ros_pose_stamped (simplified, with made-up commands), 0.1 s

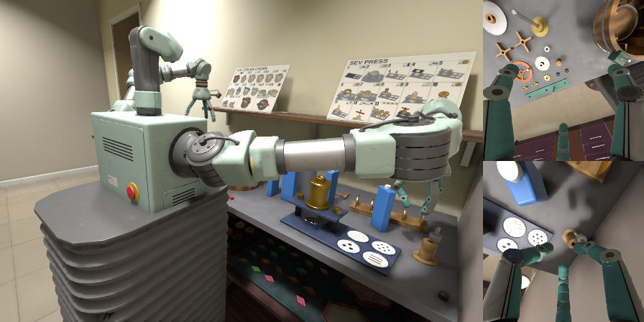R 428 -620 944, 1 -8 -100, -15 -99 8, 37, tips 0 -27 146, 23 13 146, -23 13 146. L 502 307 1095, 0 0 -100, 0 -100 0, 142, tips 0 82 147, 71 -41 147, -71 -41 147. Base. Camera -304 -548 1213, 77 57 -28, 60 -80 4
right_pose: {position: {x: 0.4285, y: -0.6202, z: 0.9444}, orientation: {x: 0.996, y: -0.073, z: 0.007, w: 0.041}}
right_gripper: {position: 0.0372}
right_thumb: {thumb_x: 0.0000, thumb_y: -0.0269, thumb_z: 0.1464}
right_index: {index_x: 0.0229, index_y: 0.0133, index_z: 0.1464}
right_middle: {middle_x: -0.0227, middle_y: 0.0132, middle_z: 0.1460}
left_pose: {position: {x: 0.5015, y: 0.3070, z: 1.0947}, orientation: {x: -1.000, y: 0.000, z: 0.001, w: 0.000}}
left_gripper: {position: 0.1421}
left_thumb: {thumb_x: 0.0000, thumb_y: 0.0820, thumb_z: 0.1466}
left_index: {index_x: 0.0711, index_y: -0.0411, index_z: 0.1465}
left_middle: {middle_x: -0.0711, middle_y: -0.0410, middle_z: 0.1465}
base: {forward: 0.0000, left: 0.0000, turn_left: 0.000}

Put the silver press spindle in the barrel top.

right_pose: {position: {x: 0.4374, y: -0.6609, z: 0.9353}, orientation: {x: 0.998, y: 0.018, z: 0.006, w: 0.051}}
right_gripper: {position: 0.0375}
right_thumb: {thumb_x: 0.0000, thumb_y: -0.0267, thumb_z: 0.1462}
right_index: {index_x: 0.0232, index_y: 0.0131, index_z: 0.1463}
right_middle: {middle_x: -0.0230, middle_y: 0.0135, middle_z: 0.1461}
left_pose: {position: {x: 0.5015, y: 0.3071, z: 1.0947}, orientation: {x: -1.000, y: 0.000, z: 0.001, w: 0.000}}
